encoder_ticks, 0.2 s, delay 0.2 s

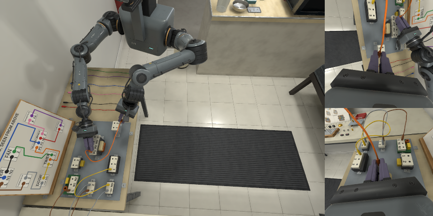R joints 93 7 -102 46 -24 -3 -77, 837 20 117, 76 44 -49, 50 -87 0, 10. L joints 128 31 -116 82 -57 26 -24, 649 149 231, 38 -31 -87, 4 -94 35, 10. Torso joints 291. Base. Camera 851 460 986, -40 -17 -90, -37 93 -1
3103,2128,888,2571,1776,2014,1174,10,3501,2395,725,2978,1396,2341,1777,10,291,0,0,2048

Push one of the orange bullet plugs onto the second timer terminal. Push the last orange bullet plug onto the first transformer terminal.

3099,2128,884,2572,1762,2016,1175,0,3502,2398,726,2984,1395,2340,1780,0,290,0,0,2048
